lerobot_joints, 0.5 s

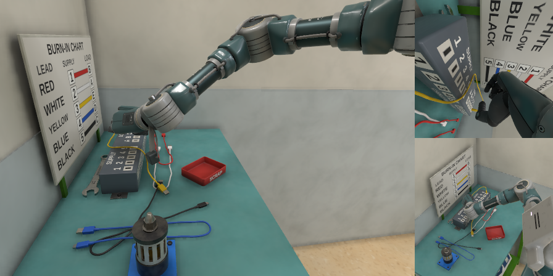R joints 83 55 -114 84 15 -73 50, 615 -483 927, -5 -84 -53, 99 -10 6, 13, tips 17 27 107, 17 67 107, 6 43 75, -10 41 66, -21 40 59. Torso joints 739. Base. Camera 516 203 1194, -18 -91 -39, -98 17 4
{"j1.pos": 82.5, "j2.pos": 54.9, "j3.pos": -114.2, "j4.pos": 83.6, "j5.pos": 15.2, "j6.pos": -72.6, "j7.pos": 50.3, "grip.pos": 13, "thumb_x.pos": 17.2, "thumb_y.pos": 27.2, "thumb_z.pos": 106.5, "index_x.pos": 17.3, "index_y.pos": 66.7, "index_z.pos": 107.5, "middle_x.pos": 6.2, "middle_y.pos": 43.3, "middle_z.pos": 74.7, "ring_x.pos": -10.0, "ring_y.pos": 40.5, "ring_z.pos": 66.1, "little_x.pos": -21.0, "little_y.pos": 39.5, "little_z.pos": 59.2, "t1.pos": 738.5, "forward.pos": 0.0, "left.pos": 0.0, "turn_left.pos": 0.0}

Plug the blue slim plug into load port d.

{"j1.pos": 82.1, "j2.pos": 49.4, "j3.pos": -105.4, "j4.pos": 79.5, "j5.pos": 31.0, "j6.pos": -81.5, "j7.pos": 55.3, "grip.pos": 14, "thumb_x.pos": 17.1, "thumb_y.pos": 26.8, "thumb_z.pos": 106.6, "index_x.pos": 17.0, "index_y.pos": 66.8, "index_z.pos": 107.5, "middle_x.pos": 6.2, "middle_y.pos": 43.4, "middle_z.pos": 74.9, "ring_x.pos": -10.0, "ring_y.pos": 40.6, "ring_z.pos": 66.2, "little_x.pos": -21.4, "little_y.pos": 39.6, "little_z.pos": 59.0, "t1.pos": 738.5, "forward.pos": -0.1, "left.pos": -0.1, "turn_left.pos": 0.0}
